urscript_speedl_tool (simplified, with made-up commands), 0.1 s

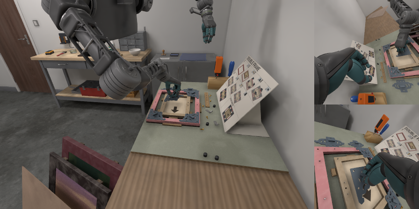R 71 461 866, 1 100 0, 88 -1 47, 7, tips 15 36 124, 24 58 125, 6 58 125, -10 42 57. L 288 195 1054, 1 100 0, -14 0 99, 25, tips 15 -27 124, 23 -66 126, 6 -67 126, -10 -40 66. Base. Camera 1392, -2 52 86, 100 5 0

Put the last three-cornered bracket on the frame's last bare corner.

right: speedl(in_tool([0.239, 0.020, 0.010, 0.00, -0.01, -0.15]), a=5)
right: rq_move(255)
right: set_thumb([0.000, 0.000, 0.000])
right: set_index([0.000, 0.000, 0.000])
right: set_middle([0.000, 0.000, 0.000])
right: set_ring([0.000, 0.000, 0.000])
left: speedl(in_tool([0.000, 0.000, 0.000, 0.00, 0.00, 0.00]), a=5)
left: rq_move(188)
left: set_thumb([0.000, 0.000, 0.000])
left: set_index([0.000, 0.000, 0.000])
left: set_middle([0.000, 0.000, 0.000])
left: set_ring([0.000, 0.000, 0.000])
set_base([0.000, 0.000, 0.00])
